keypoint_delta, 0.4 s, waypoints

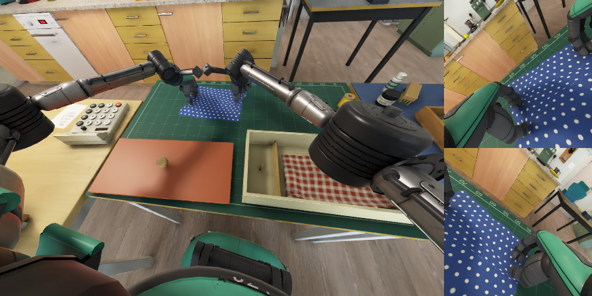R 37 406 526, 0 100 3, 18 -3 98, 14, tips 14 31 124, 23 60 125, 6 60 124, -10 41 66, -22 39 59. L -157 407 541, 0 100 1, -19 1 -98, 35, tips 15 -22 124, 24 -72 125, 7 -72 125, -10 -40 66, -21 -39 59. Base. Camera 421, -6 83 56, 100 7 0

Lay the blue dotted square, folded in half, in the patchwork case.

R500504501503499514498500487t502514496i499495498m500495498r500500497l501501498 L500505501499500504498500495t501498501i499499501m500499501r500500500l500500500 B500500500
